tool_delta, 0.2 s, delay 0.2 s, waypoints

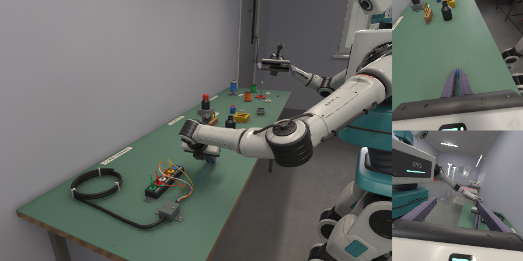R 337 143 1059, -25 7 -97, -97 -7 24, 128. L 50 450 857, 27 71 66, 93 0 -38, 13. Base. Camera 467, -1 36 93, 100 2 0

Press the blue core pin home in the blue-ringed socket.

R500500500 L500500501500500500487 B500500500
